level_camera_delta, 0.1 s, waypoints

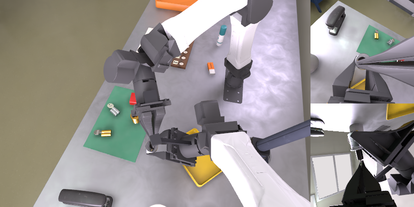R -25 491 196, 17 37 -91, 97 10 23, 1. L -35 553 205, -70 70 12, 7 -10 99, 28. Camera 662, -4 84 54, 100 4 0

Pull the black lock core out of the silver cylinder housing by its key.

R502491499500500502499 L501503499499501498490
